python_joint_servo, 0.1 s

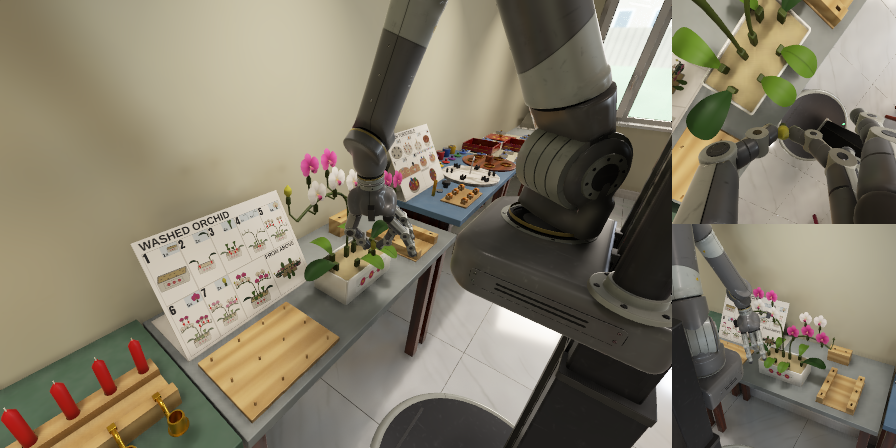R joints -51 27 -40 140 5 26 142, 395 22 210, 1 -22 -98, -82 -55 12, 10, tips 0 -19 175, 30 95 176, 0 15 177, -30 94 176. Torso joints 838. Base. Camera 24 621 642, 56 -67 -48, -76 -65 3
arm.servo_j([-0.893, 0.467, -0.694, 2.440, 0.087, 0.446, 2.485])
arm.gripper.move(0.010)
arm.move_thumb(0.000, -0.019, 0.175)
arm.move_index(0.030, 0.095, 0.176)
arm.move_middle(0.000, 0.015, 0.177)
arm.move_ring(-0.030, 0.094, 0.176)
torso.move(0.838)
base.move(0.000, 0.000, 0.000)

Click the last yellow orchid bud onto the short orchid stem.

arm.servo_j([-0.856, 0.382, -0.810, 2.438, -0.045, 0.539, 2.421])
arm.gripper.move(0.000)
arm.move_thumb(0.000, 0.002, 0.165)
arm.move_middle(0.000, -0.018, 0.159)
